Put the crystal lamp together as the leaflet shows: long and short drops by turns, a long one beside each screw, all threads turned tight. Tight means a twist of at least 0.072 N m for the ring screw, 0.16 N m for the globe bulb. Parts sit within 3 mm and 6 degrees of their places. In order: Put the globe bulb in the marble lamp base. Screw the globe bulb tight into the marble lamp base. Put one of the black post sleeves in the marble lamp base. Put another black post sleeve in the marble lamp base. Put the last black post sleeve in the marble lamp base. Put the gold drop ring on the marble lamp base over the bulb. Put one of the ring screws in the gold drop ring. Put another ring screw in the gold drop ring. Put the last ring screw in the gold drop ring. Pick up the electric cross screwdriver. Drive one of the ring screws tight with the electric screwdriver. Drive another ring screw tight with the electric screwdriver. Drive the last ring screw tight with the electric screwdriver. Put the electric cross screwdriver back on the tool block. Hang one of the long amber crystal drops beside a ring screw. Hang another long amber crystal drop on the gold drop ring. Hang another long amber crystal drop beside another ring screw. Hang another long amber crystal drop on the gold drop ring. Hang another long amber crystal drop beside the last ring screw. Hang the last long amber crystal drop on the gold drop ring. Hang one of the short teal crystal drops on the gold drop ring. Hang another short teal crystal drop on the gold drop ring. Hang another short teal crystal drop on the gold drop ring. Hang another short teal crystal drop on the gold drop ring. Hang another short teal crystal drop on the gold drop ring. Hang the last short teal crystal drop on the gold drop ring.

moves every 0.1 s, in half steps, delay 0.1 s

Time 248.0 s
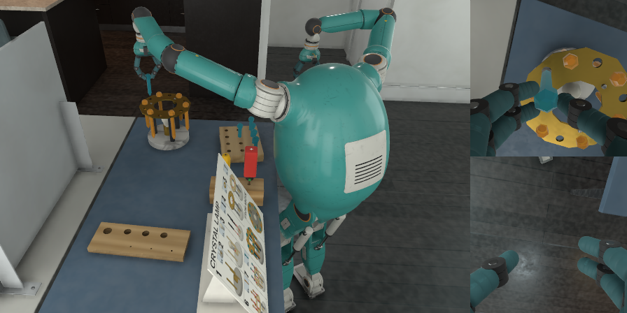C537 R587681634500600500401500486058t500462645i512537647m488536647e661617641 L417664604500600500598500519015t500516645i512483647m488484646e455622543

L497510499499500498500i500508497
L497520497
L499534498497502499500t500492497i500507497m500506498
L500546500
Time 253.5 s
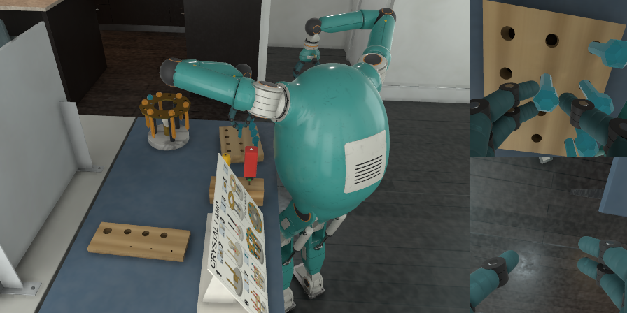C537 R587681634500600500401500486058t500462645i512537647m488536647e661617641 L512710583500600500598500519016t500517645i512483647m488484646e453633542

L500494500t500487495i500512496
L500486500t500488495m500509497
L498456501e503466490
L496420501i500511496
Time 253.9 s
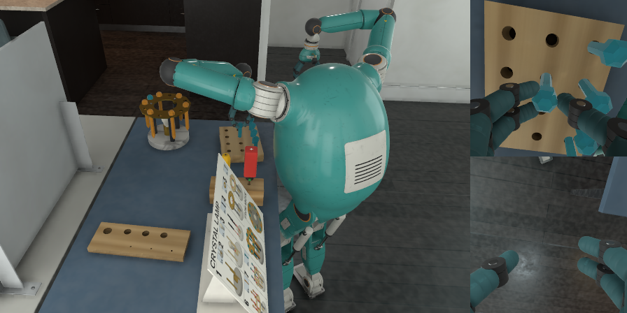C537 R587681634500600500401500486058t500462645i512537647m488536647e661617641 L512707583500600500598500519015t500516645i512483647m488484646e453630541

L473402502t500489495m500508497
L444404499t500487495i500512496m500509497
L420408500t500486494i500514495m500511496
L408414503t500484493i500515494m500512495
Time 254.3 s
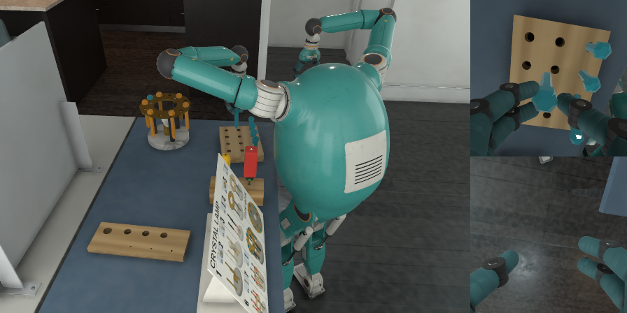C537 R587681634500600500401500486058t500462645i512537647m488536647e661617641 L504687583500600501598500519015t500516645i512483647m488483646e452620528

L406418501
L404418502m500512496
L406422501499500503500
L403420500e506482467
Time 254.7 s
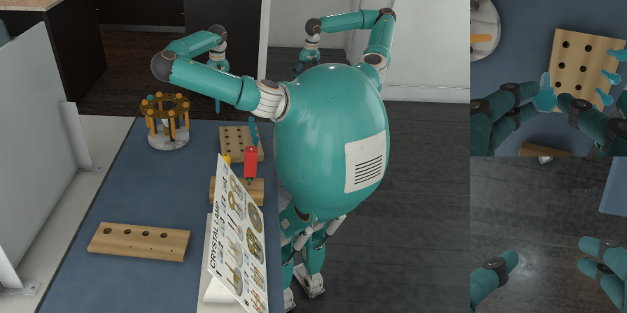C537 R587681634500600500401500486058t500462645i512537647m488536647e661617641 L483668583501600501598499519015t500516645i512484647m488484646e451617515

L397436501
L388456500
L379476499
L377492500499498503500
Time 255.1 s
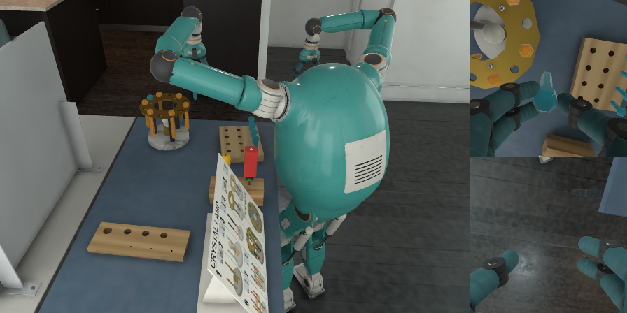C537 R587681634500600500401500486058t500462645i512537647m488536647e661617641 L460656583501600500598499518015t500516645i512484647m488484646e452616511

L375502501
L375504501
L375506501e500506528
L375510501e499504539
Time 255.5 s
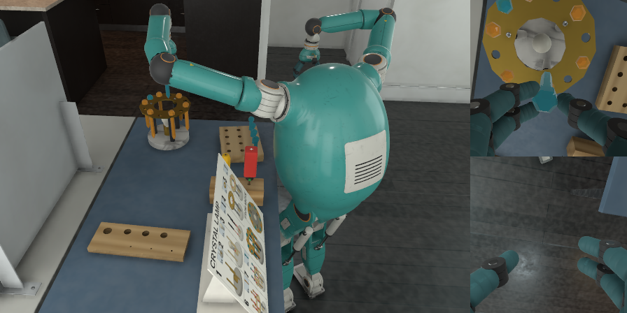C537 R587681634500600500401500486058t500462645i512537647m488536647e661617641 L433656582501600500598499519015t500516645i512484647m488484646e451618515

L403528500
L442552502500502504500
L473546502
L492522501499500503500t500485494i500514495m500510496
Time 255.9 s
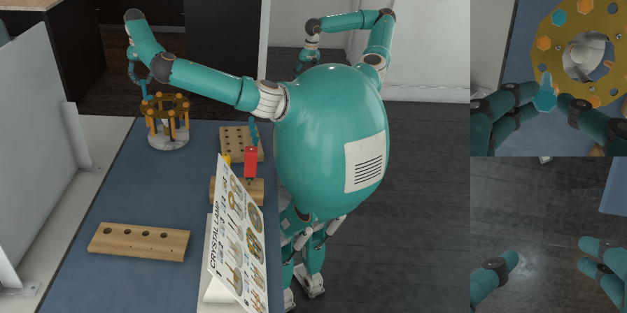C537 R587681634500600500401500486058t500462645i512537647m488536647e661617641 L415663582501600500598499519015t500516645i512484647m488484646e450621520

Lt500487495i500512496m500509497
Lt500490496i500510497m500507498
hold
L500516500503500501500
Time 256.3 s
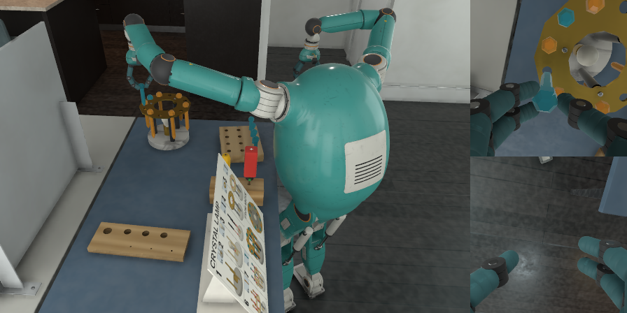C537 R587681634500600500401500486058t500462645i512537647m488536647e661617641 L414664583500600500598500519015t500516645i512483647m488484646e450621520

L502540499
L502568499
L502588499
L501586497i500511496
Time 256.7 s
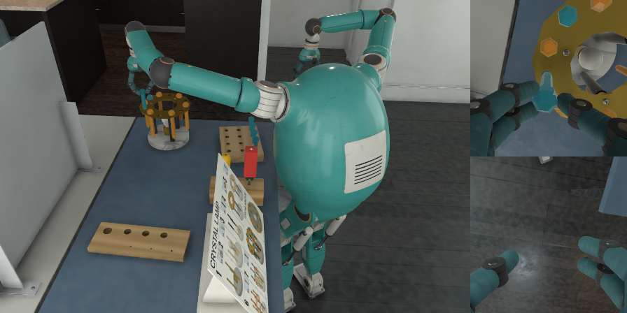C537 R587681634500600500401500486058t500462645i512537647m488536647e661617641 L415675583499600501598501519016t500516645i512483647m488483646e449625517

L500566500503500501500t500488496i500512496m500509497
L500540500t500488495i500512495
Lt500490496i500510496m500507497
hold
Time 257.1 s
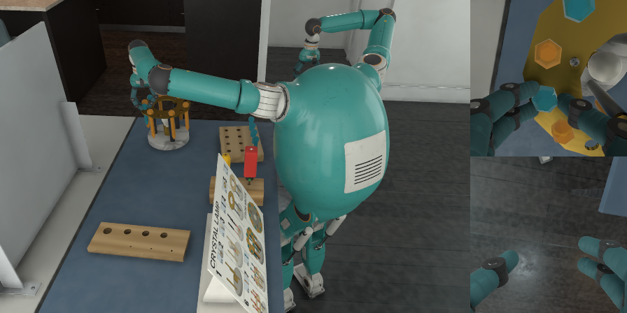C537 R587681634500600500401500486058t500462645i512537647m488536647e661617641 L415687582499600502598501519015t500516645i512483647m488483646e448628515

Lt500489496i500512496m500509497
Lt500488496
Lt500495498i500506498m500504499
L500502500t500501500i500499500m500499500
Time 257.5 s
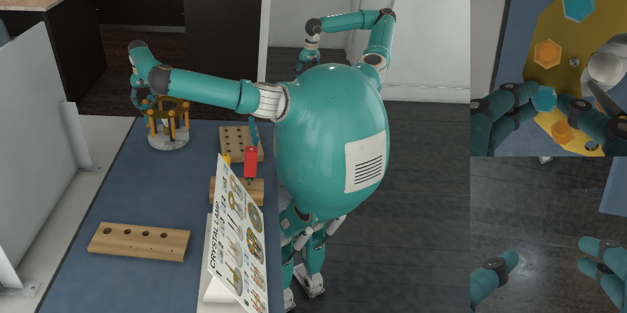C537 R587681634500600500401500486058t500462645i512537647m488536647e661617641 L415687582499600502598501519016t500516645i512483647m488483646e448628515

L507472501t500502500i500498500m500498500
L516434502t500503500i500497500m500497500
L551430508500500500500t500504500i500496500m500496500e507468491
L593460512t500507500i500494500m500494500
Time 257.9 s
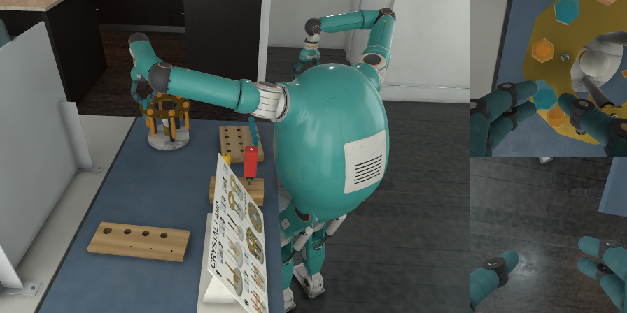C537 R587681634500600500401500486058t500462645i512537647m488536647e661617641 L420677583499600502598501519022t500519645i512480647m488480646e449624514

L616486516m500496500
L623498517499500498500
L623498517
L623500517t500501500
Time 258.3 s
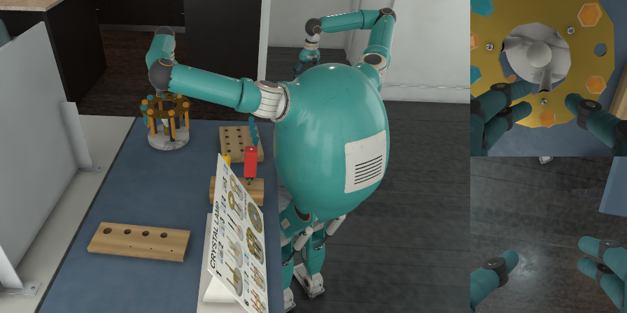C537 R587681634500600500401500486058t500462645i512537647m488536647e661617641 L446675587498600501598501519032t500525645i512475647m488476647e450622512

L626500518
L625500516i500501499e503488535
L623504515e505490543
L623512517499500496500e506494558
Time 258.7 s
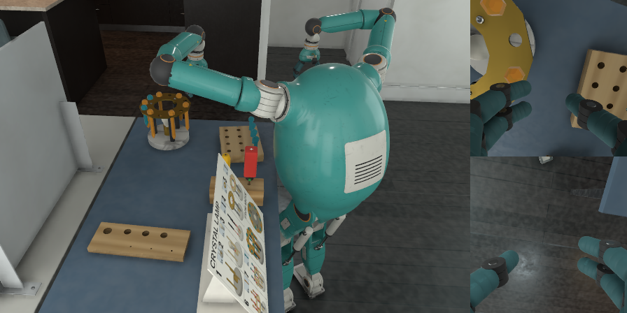C537 R587681634500600500401500486058t500462645i512537647m488536647e661617641 L474675590498600501598502519032t500525645i512476646m488476647e451620520

L621524516499500496500e507502566
L618534515e512502573
L616544514
L616544514
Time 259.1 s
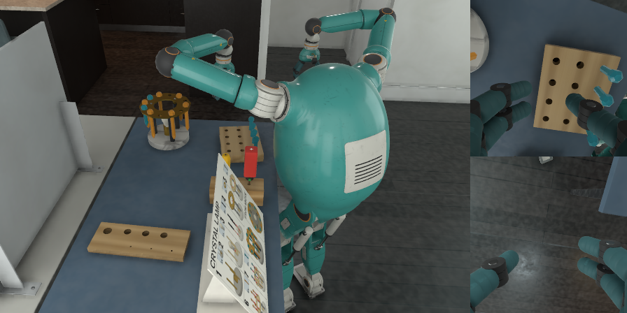C537 R587681634500600500401500486058t500462645i512537647m488536647e661617641 L499683594499600500598501519032t500525645i512476646m488476647e453620536

L616548514
L611552513e539520596
L584562509501500497500e535526576
L545568505e519534546
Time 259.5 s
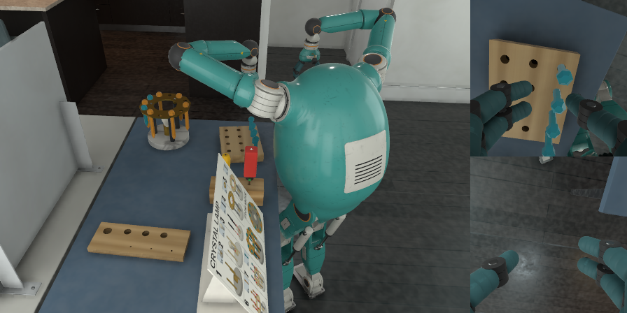C537 R587681634500600500401500486058t500462645i512537647m488536647e661617641 L522694597499600500598501519032t500525645i512476646m488476647e461625557

L515550500
L503520501
L500502500
L500500500
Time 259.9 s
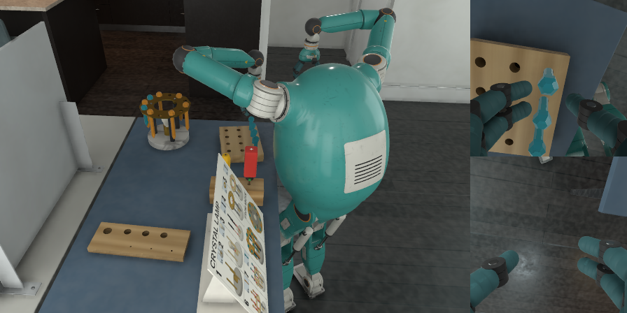C537 R587681634500600500401500486058t500462645i512537647m488536647e661617641 L524701597500600500598500519032t500525645i512476646m488476647e462629559

hold
L501516502
L504540500
L504544500
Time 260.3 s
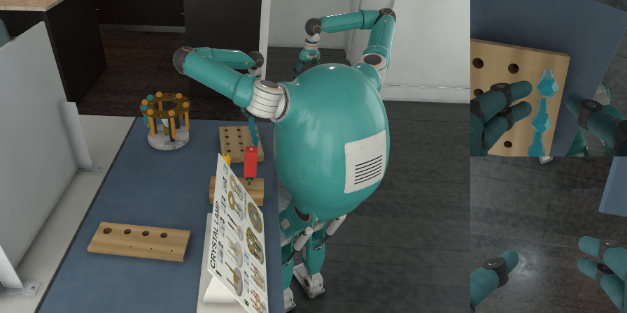C537 R587681634500600500401500486058t500462645i512537647m488536647e661617641 L525705597500600500598500519032t500525645i512476646m488476647e462632560

L502532499
L502516499
L500506500
L500502500
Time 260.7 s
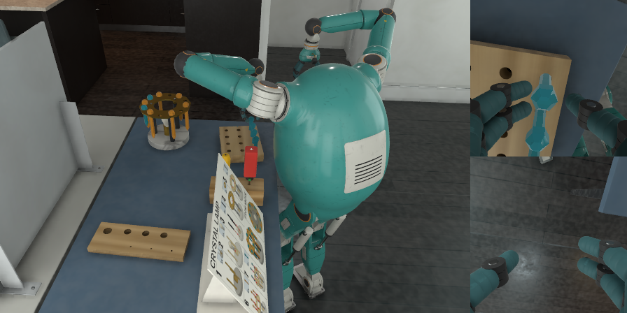C537 R587681634500600500401500486058t500462645i512537647m488536647e661617641 L525710597500600500598500519032t500525645i512476646m488476647e462634561

hold
Lt500499500i500501500m500502500
Lt500491500i500509500m500510500
Lt500496499i500502500m500503499
Lt500500501m500501500
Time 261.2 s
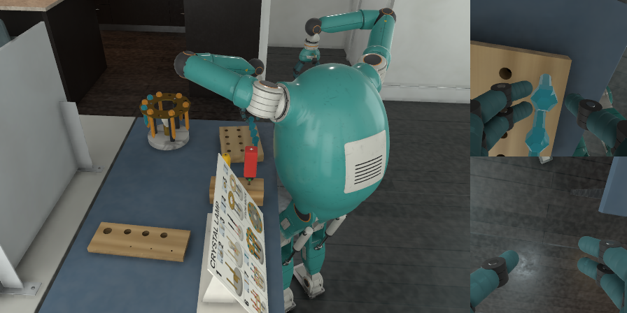C537 R587681634500600500401500486058t500462645i512537647m488536647e661617641 L525710597500600500598500519024t500521645i512480646m488480647e462635561

Lt500496500i500504500m500505500
Lt500496501i500504501m500504501
Lt500495500m500505500
Lt500498499i500501499m500502499
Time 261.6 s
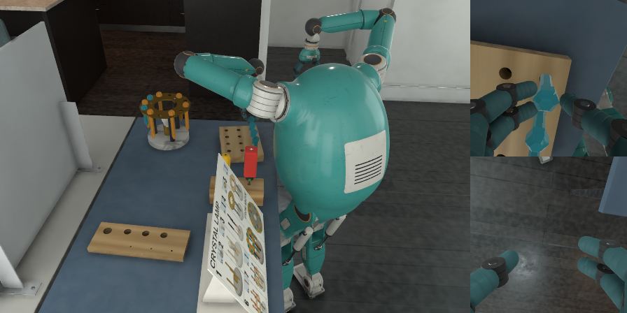C537 R587681634500600500401500486058t500462645i512537647m488536647e661617641 L525710597500600501598500519019t500518646i512482647m488483647e462634561

Lt500490496i500508497m500508497
Lt500483492i500513494m500514494
Lt500481491i500515494m500515494
L500494500t500481491m500515494
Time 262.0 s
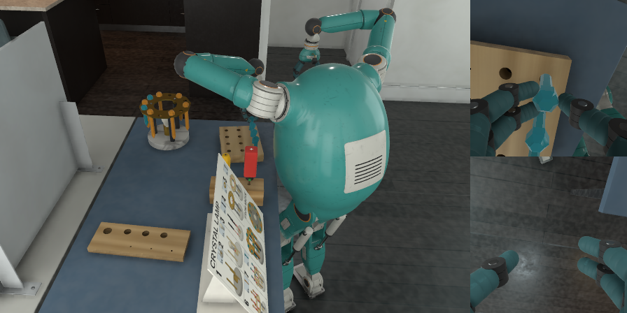C537 R587681634500600500401500486058t500462645i512537647m488536647e661617641 L525710597500600501598500519015t500516645i512484646m488485646e462634561

L500486500t500481491i500515494m500516494
L498454501t500480491i500516494m500516493
L494418502
L466404507498490501500e489442461
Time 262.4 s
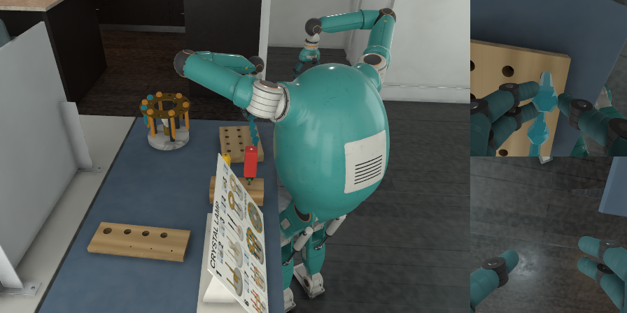C537 R587681634500600500401500486058t500462645i512537647m488536647e661617641 L524703597500600501598500519015t500516644i512484646m488485646e462629559

L432412514498478501500e479448444
L406422518500470500500e472462431
L395434519499468498500e476476434
L391432523500468500500
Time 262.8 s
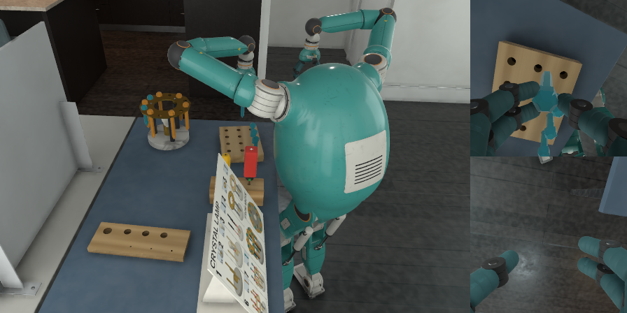C537 R587681634500600499401500486058t500462645i512537647m488536647e661617641 L509684600500600500593500536014t500516644i512484646m488485646e457620545

L392436522499468503500
L393438519499466503500
L392436520501466502500
L392436520500466500500
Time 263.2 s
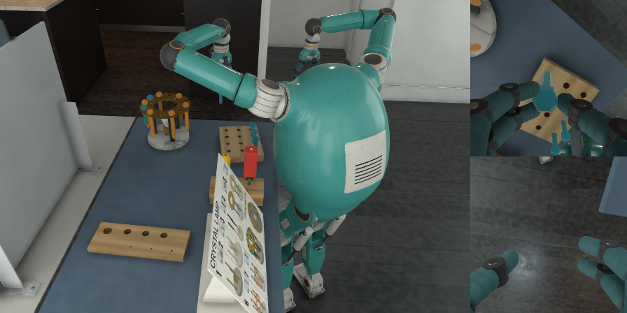C537 R587681634500600500401500486058t500462645i512537647m488536647e661617641 L485670604500600500582500558014t500516644i512484646m488485646e455617537

L390436521501466502500
L389448523499466503500
L384466523499464503500
L378486523501462502500e508496520
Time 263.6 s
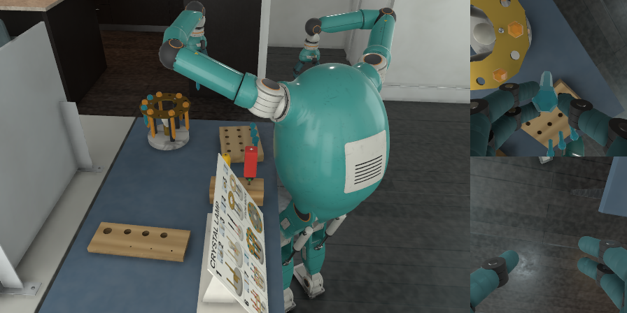C537 R587681634500600500401500486058t500462645i512537647m488536647e661617641 L461657609501600500564500577014t500516644i512484646m488485646e456615538

L379500521501462502500
L403524517500470504500
L440552511500482504500
L471548508501492502500
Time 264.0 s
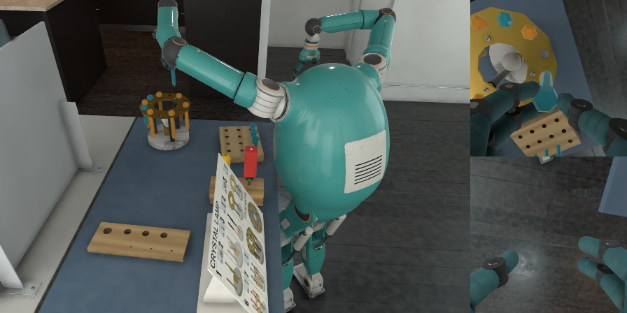C537 R587681634500600500401500486058t500462645i512537647m488536647e661617641 L438660613501600500543500590014t500516644i512484646m488485646e457618543

L491520504501496502500
hold
hold
L503526501
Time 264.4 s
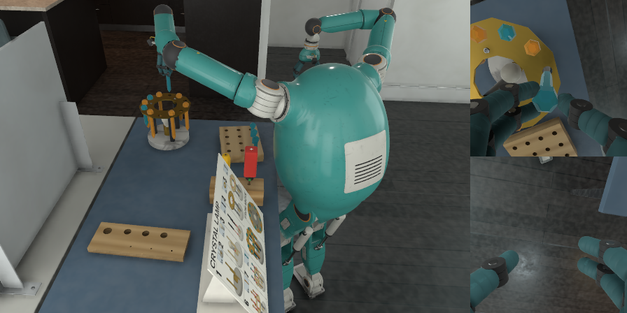C537 R587681634500600500401500486058t500462645i512537647m488536647e661617641 L436664613500600500541500591014t500516644i512484646m488485646e456619543

L503552501
L502578499
L500592500
L500584500
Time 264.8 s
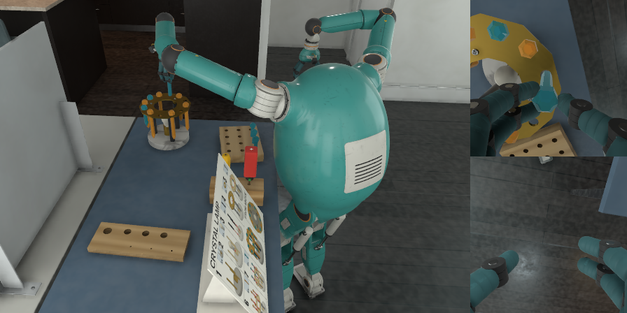C537 R587681634500600500401500486058t500462645i512537647m488536647e661617641 L436677614500600500540501591014t500516644i512484646m488485646e454625542

L502560499
L502532499500502500500
hold
hold
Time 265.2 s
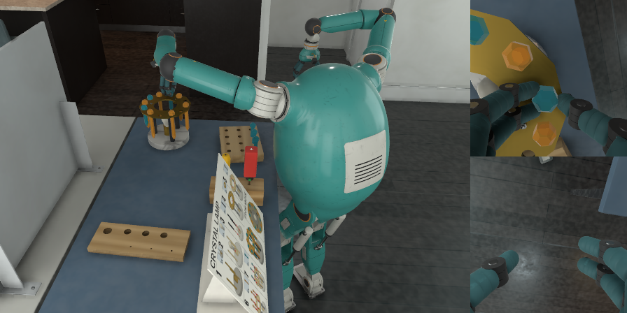C537 R587681634500600500401500486058t500462645i512537647m488536647e661617641 L436687614499600500541501591014t500516644i512484646m488485646e453628542

L502506499499500498500
hold
Lt500485494i500513496m500512496
L503504501t500495498i500504499m500504499
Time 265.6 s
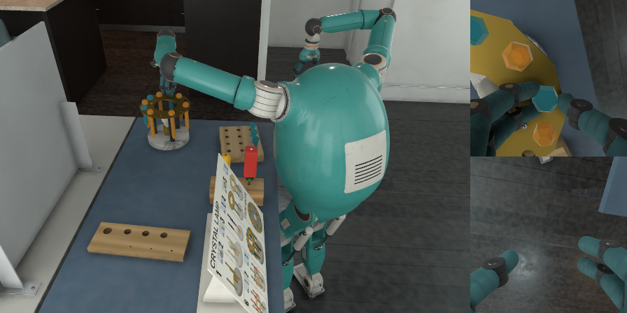C537 R587681634500600500401500486058t500462645i512537647m488536647e661617641 L436687613500600500541500591014t500516644i512484646m488485645e453628542

L503496501t500501500i500499500m500499500
L508464499t500502500i500498500m500498500
L521432498500502500500t500503500i500497500m500497500
L557438496502506499500t500504500i500496500m500496500
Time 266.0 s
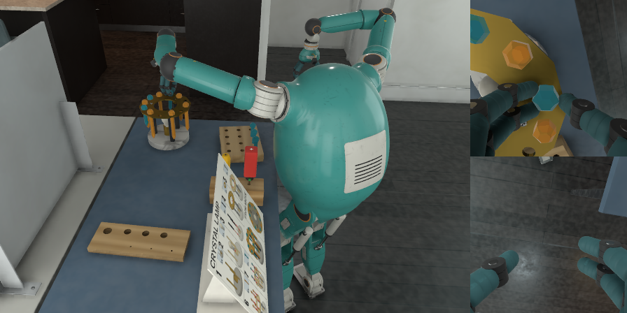C537 R587681634500600500401500486058t500462645i512537647m488536647e661617641 L437683614500600499541501591019t500519645i512481646m488484646e454625541

L595468494500510500500t500506500i500495500m500493500
L614488493500512500500e502478488
L616500494499512498500e504484499
L614516493499512498500m500498501e503492503
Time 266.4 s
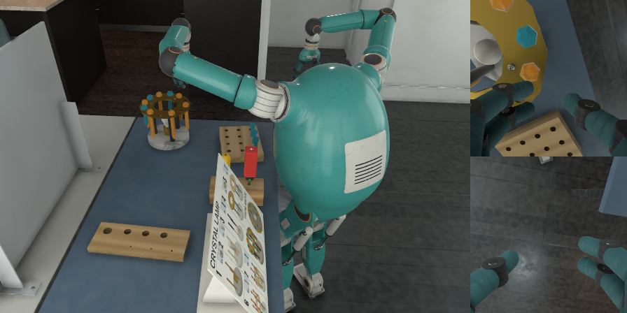C537 R587681634500600500401500486058t500462645i512537647m488536647e661617641 L458676612499600500548500588030t500524645i512477646m488477646e454621539

L612534494499512498500
L607542493499512498500t500501501m500499501
L605552492501512497500
L603554493501512497500
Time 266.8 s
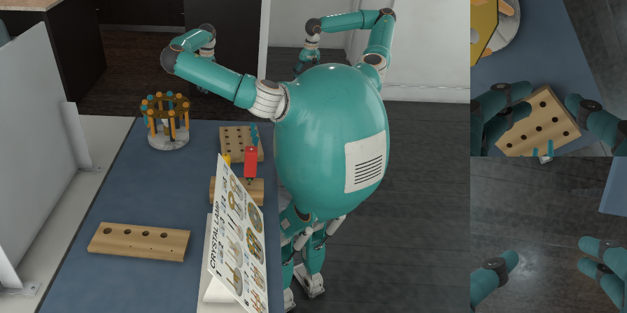C537 R587681634500600500401500486058t500462645i512537647m488536647e661617641 L482683611499600500556501583032t500525645i512476646m488476647e455623543

L598552493499512498500
L586546493499510498500
L569536494500508500500
L538520498
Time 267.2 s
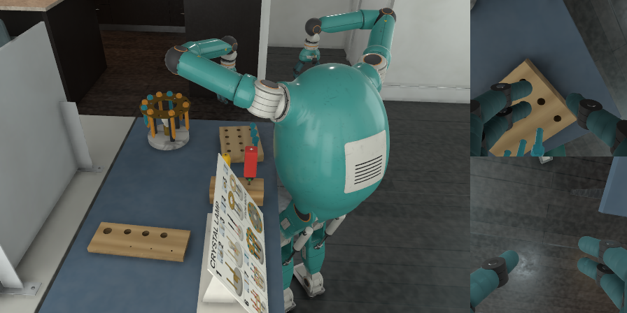C537 R587681634500600500401500486058t500462645i512537647m488536647e661617641 L502694609500600500562501578033t500526646i512476646m488476647e458627552

L511506500
hold
hold
B499501500
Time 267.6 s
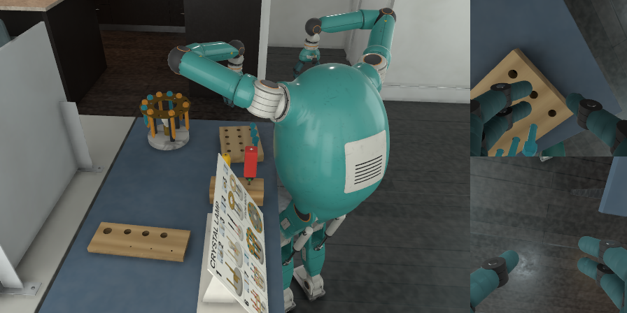C537 R587681634500600500401500486058t500462645i512537647m488536647e661617641 L505696609499600500563501578033t500526646i512476646m488476647e459627553

B492505500
B480513500
B468521500
L500496489502500499500 B461525500
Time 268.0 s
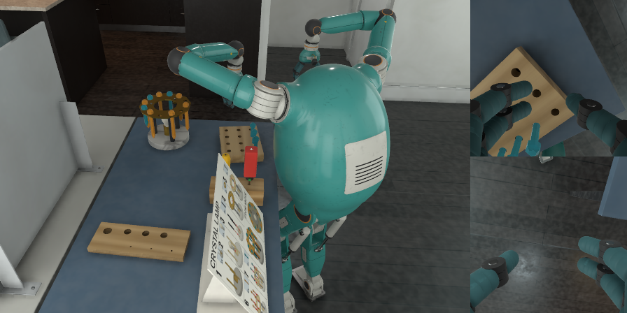C537 R587681629500600499401500486058t500462645i512537647m488536647e660617632 L504696604499600499563501578033t500526646i512476646m488476647e458627544

B462524500
B470520499
B484511499
hold
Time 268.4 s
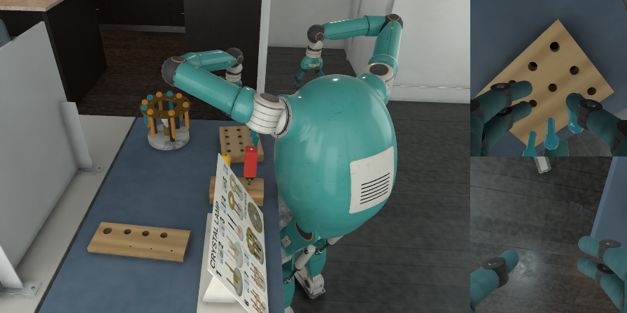C537 R586680608500600500401500486058t500462645i512537647m488536647e659617616 L503695584500600500563500577033t500526646i512476646m488476647e456627528

hold
hold
hold
hold
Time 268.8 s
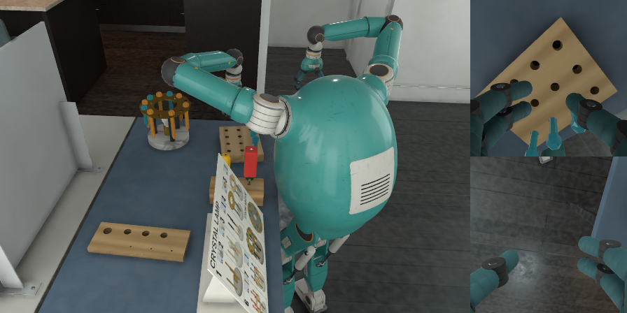C537 R586681610500600499401500486058t500462645i512537647m488536647e659617617 L503696586500600500563500577033t500526646i512476646m488476647e456627529

hold
hold
hold
hold
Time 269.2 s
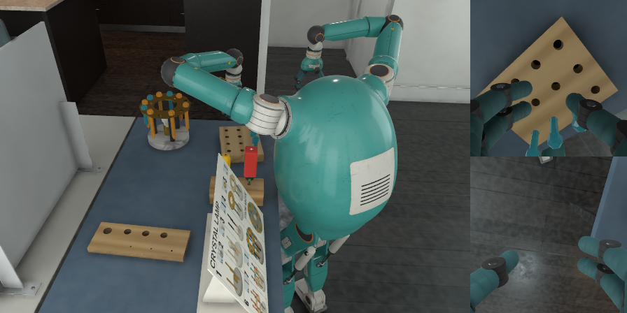C537 R585681610500600500401500486058t500462645i512537647m488536647e659617617 L503696585500600500563500577033t500526646i512476646m488476647e456627529

hold
L537494496500504500500
L575490493500508500500
L594492492500510500500
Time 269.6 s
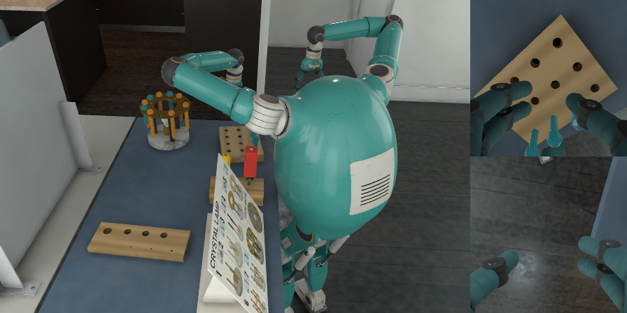C537 R585681610500600500401500486058t500462645i512537647m488536647e659617617 L508695585500600500565500576033t500526646i512476646m488476647e459626533

L597502493500510500500
L569526494500508500500
L533546497
L512536497
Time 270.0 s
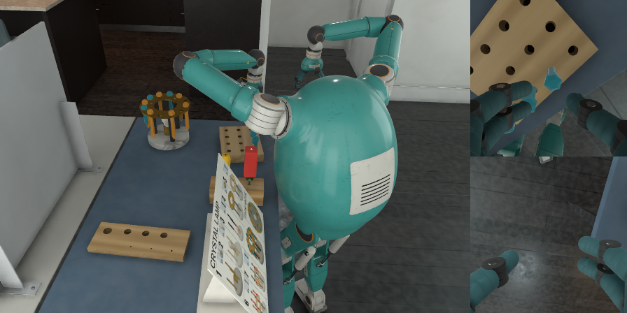C537 R586681610500600500401500486058t500462645i512537647m488536647e659617617 L525698583499600500570501572033t500526646i512476646m488476647e466629542

hold
hold
hold
L498520505
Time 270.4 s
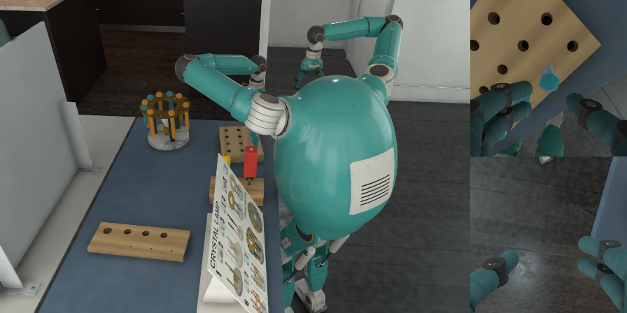C537 R585681610500600500401500486058t500462645i512537647m488536647e659617617 L526701583499600500570500572033t500526646i512476646m488476647e466630543

L498538512e503516507
L499540509
L500532504
L500520500
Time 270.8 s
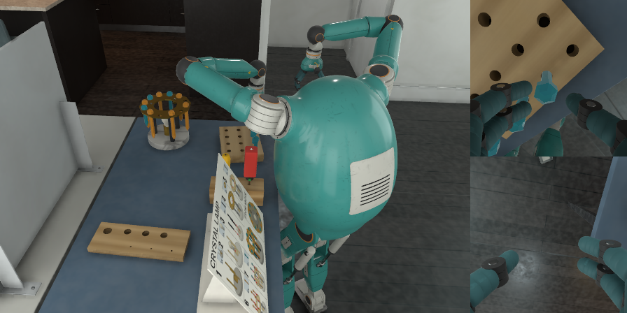C537 R585681610500600500401500486058t500462645i512537647m488536647e659617617 L526708585500600500570500572033t500526646i512476646m488476647e466634544

hold
hold
Lt500495500i500503501m500505500
Lt500494500i500510501m500506500
Lt500494499
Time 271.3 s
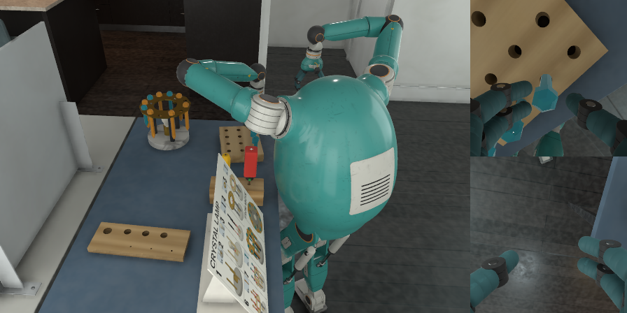C537 R585681610500600500401500486058t500462645i512537647m488536647e659617617 L526710585500600500570500572029t500523646i512477647m488478647e466635544

Lt500494500i500506500m500506500
Lt500498499i500502499m500502499
Lt500490496i500508496m500508497
L500498500t500482492i500516493m500513494
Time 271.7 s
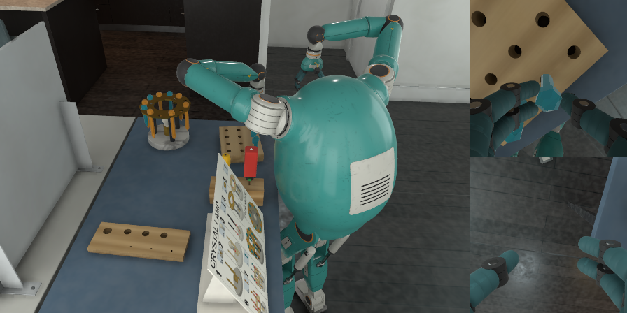C537 R585681610500600500401500486058t500462645i512537647m488536647e659617617 L526710585500600500570500572018t500519646i512483647m488483646e466635544

L500492500t500480490i500518492m500514494
L500480500t500481491i500519492
L498448501t500483493i500518493m500509497
L491418499t500487495i500515494m500506498
